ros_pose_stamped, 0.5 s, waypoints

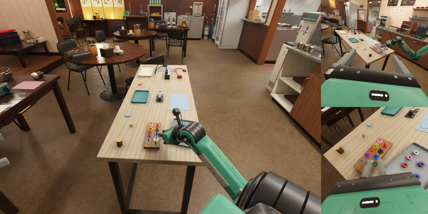R 544 -451 66, 82 -2 -57, -2 -100 1, 19. L 643 64 253, 4 -100 -7, -100 -4 -1, 110. Camera 120 -60 597, 62 -56 -55, -67 -75 0
right_pose: {position: {x: 0.5442, y: -0.4506, z: 0.0659}, orientation: {x: 0.886, y: -0.009, z: 0.463, w: 0.008}}
right_gripper: {position: 0.0186}
left_pose: {position: {x: 0.6432, y: 0.0644, z: 0.2532}, orientation: {x: 0.525, y: -0.510, z: 0.495, w: 0.468}}
left_gripper: {position: 0.1100}

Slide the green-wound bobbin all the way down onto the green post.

right_pose: {position: {x: 0.5447, y: -0.4109, z: 0.0639}, orientation: {x: 0.886, y: 0.020, z: 0.464, w: -0.008}}
right_gripper: {position: 0.0003}
left_pose: {position: {x: 0.6429, y: 0.0640, z: 0.2534}, orientation: {x: 0.525, y: -0.510, z: 0.495, w: 0.468}}
